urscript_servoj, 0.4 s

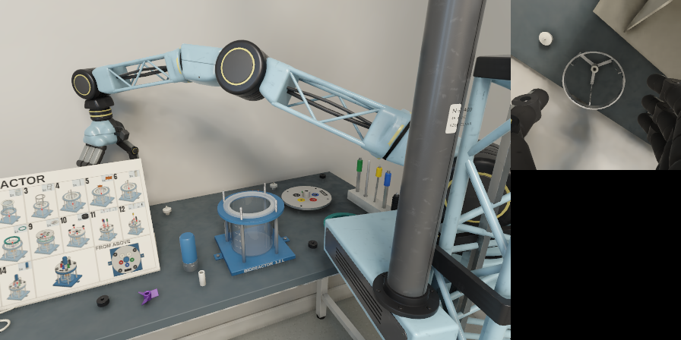R joints -49 63 20 37 -18 82 -74, 590 755 182, 1 -1 -100, -71 71 -1, 125, tips 0 -75 176, 30 73 178, 0 73 178, -30 73 178. Torso joints 451. Base. Camera -378 473 535, 92 -15 -37, -18 -98 -4
servoj([-0.8568, 1.0975, 0.3453, 0.6450, -0.3185, 1.4351, -1.2914])
rq_move(46)
set_thumb([0.000, -0.075, 0.176])
set_index([0.030, 0.073, 0.178])
set_middle([0.000, 0.073, 0.178])
set_ring([-0.030, 0.073, 0.178])
set_torso([0.451])
set_base([0.000, 0.000, 0.0000])

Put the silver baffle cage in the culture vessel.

servoj([-0.8515, 1.0944, 0.3458, 0.6693, -0.3184, 1.4101, -1.2886])
set_middle([0.000, 0.074, 0.178])
set_base([0.000, 0.000, -0.0001])
